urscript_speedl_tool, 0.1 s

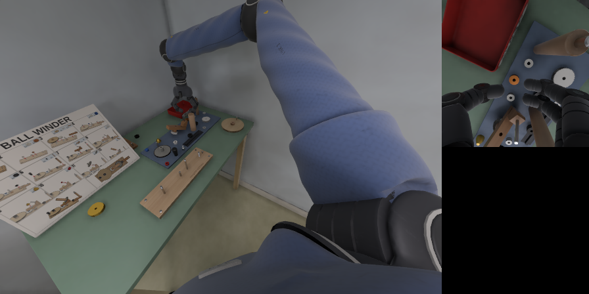R -220 506 823, 0 100 0, 99 0 -11, 32, tips 0 -31 158, 15 24 160, -15 24 160. Base. Camera 576, 0 71 71, 100 0 0

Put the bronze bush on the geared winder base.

speedl(in_tool([0.000, 0.000, 0.000, 0.00, 0.00, 0.00]), a=5)
rq_move(209)
set_thumb([0.000, 0.014, 0.000])
set_index([0.000, 0.000, 0.000])
set_middle([0.000, 0.000, 0.000])
set_base([0.000, 0.000, 0.00])
